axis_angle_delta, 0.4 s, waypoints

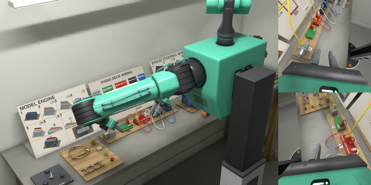R 489 51 124, 7 64 -76, 99 -11 -1, 28. L 486 312 138, 10 -67 -74, -99 -16 1, 28. Base. Camera -846 1154 1202, 70 -53 -48, -61 -79 -3

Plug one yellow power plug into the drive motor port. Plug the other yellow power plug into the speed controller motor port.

right position: -6.3 -3.3 5.1; rotation: -0.33 0.10 -0.94 16.9; gripper: 6.0
left position: -6.4 3.0 5.3; rotation: 0.46 0.15 0.87 16.6; gripper: 6.0
base: 0.0 0.0 0.0
